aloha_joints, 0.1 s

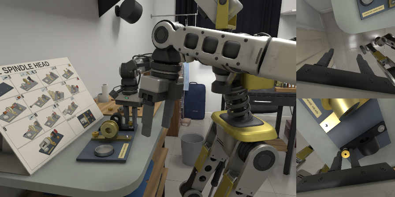R joints 75 22 -84 101 -104 93 21, 404 -37 910, 0 0 -100, 84 -54 0, 23. L joints 80 81 -67 128 -89 95 2, 353 320 1030, 15 0 -99, -68 -72 -10, 72. Torso joints 429. Base. Camera 427 793 1229, -11 -96 -26, -99 12 -2
[1.390, 1.412, -1.165, 2.226, -1.560, 1.664, 0.040, 0.66, 1.307, 0.380, -1.469, 1.757, -1.812, 1.620, 0.360, 0.21, 0.429, 0.000, 0.000, 0.000]

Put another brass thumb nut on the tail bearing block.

[1.390, 1.412, -1.165, 2.226, -1.560, 1.664, 0.040, 0.66, 1.302, 0.380, -1.470, 1.751, -1.814, 1.615, 0.358, 0.12, 0.429, 0.000, 0.000, 0.000]
